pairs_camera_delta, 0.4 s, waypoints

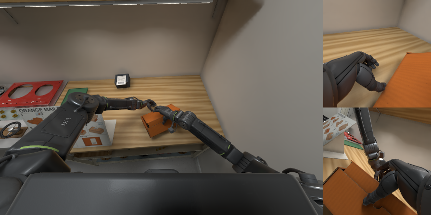R -16 57 653, -40 39 83, -59 -80 9, 80, tips 13 -8 104, 18 85 105, 3 84 105, -11 85 102, -24 85 88. L -54 3 812, 66 57 50, -10 72 -69, 50, tips 11 -9 104, 18 -72 105, 3 -71 105, -10 -73 102, -23 -74 91. Base. Head 0 56. Camera 1589, 0 -56 -83

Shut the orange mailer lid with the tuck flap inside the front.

R: position x=+4 y=+12 z=+3 rotation rx=+0.6 ry=-0.6 rz=+0.2 grip=-16 thumb thumb_x=-4 thumb_y=+14 thumb_z=+2 index index_x=+0 index_y=+0 index_z=+0 middle middle_x=+0 middle_y=+0 middle_z=+0 ring ring_x=+0 ring_y=+0 ring_z=+0 little little_x=+0 little_y=+0 little_z=+0 | L: position x=+4 y=+4 z=-5 rotation rx=+0.3 ry=-0.2 rz=+0.0 grip=+10 thumb thumb_x=+5 thumb_y=+11 thumb_z=-1 index index_x=+0 index_y=-1 index_z=+0 middle middle_x=+0 middle_y=+0 middle_z=+0 little little_x=+0 little_y=+0 little_z=+0 | base forward=+0 left=+0 turn_left=+0.0 | head pan=+0.2 tilt=+0.0
